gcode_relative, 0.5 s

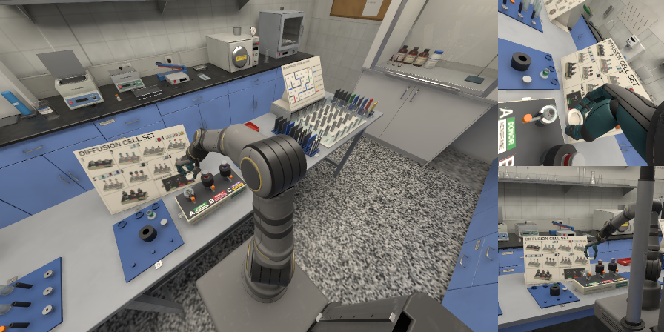R 490 35 184, 0 0 -100, 80 61 0, 27, tips 13 16 104, 18 55 105, 4 56 105. Base. Camera 2 110 697, 54 -42 -73, -61 -79 0

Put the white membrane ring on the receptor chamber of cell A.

G91 G1 X-1.8 Y17.2 Z-37.6 A0.0 B-0.1 C5.8 S12.5
